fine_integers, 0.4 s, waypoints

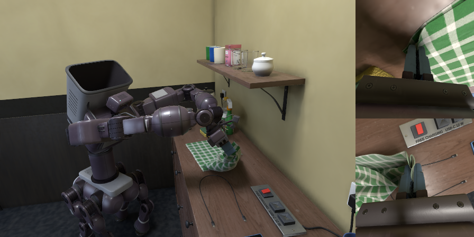R 995 6 1060, 59 18 -79, 51 -84 20, 3. L 717 384 895, 0 0 -100, 13 -99 0, 3. Camera 1368 -771 1509, -60 73 -33, 79 62 -6
99492,640,105959,28156,8977,10248,278,71676,38351,89477,31316,2035,68,256

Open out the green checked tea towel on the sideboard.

99520,673,105924,28144,9001,10241,0,72209,34050,95223,31026,2027,635,366
